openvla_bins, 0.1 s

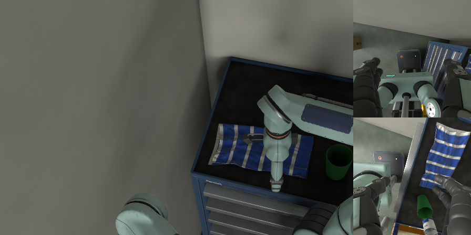R 268 127 1590, 11 54 83, 8 -84 54, 109, tips 0 -67 176, 15 65 178, -15 65 178. L -35 344 1369, 11 53 84, 8 -85 52, 152, tips 0 92 177, 15 -91 178, -15 -91 178. Camera 2569, -11 -53 -84

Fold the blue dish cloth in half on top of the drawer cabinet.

done
